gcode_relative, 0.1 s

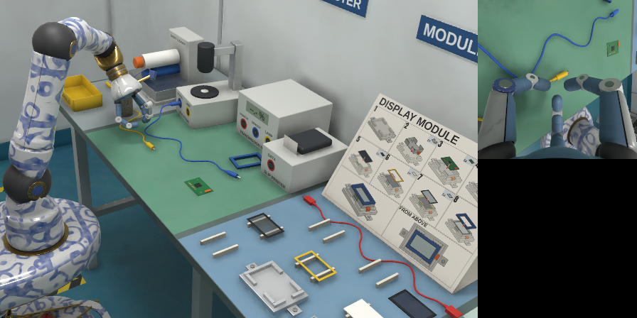R 425 154 60, 25 -52 -81, -64 -72 26, 24, tips 0 -20 133, 17 10 133, -18 10 133. Base. Camera -131 -1221 847, 47 72 -52, 86 -51 6

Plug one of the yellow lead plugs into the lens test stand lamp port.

G91 G1 X-1.7 Y-2.6 Z-4.9 A-0.1 B0.3 C-0.7 S24.3
